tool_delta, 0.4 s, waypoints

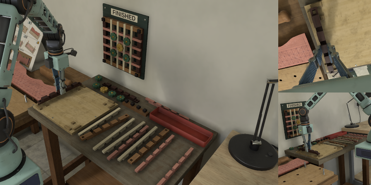R -332 674 1035, 0 100 0, 78 0 -63, 19. Base. Camera 725, 3 55 84, 100 -5 0

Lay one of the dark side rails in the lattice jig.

R500500510500500500492 B500500500
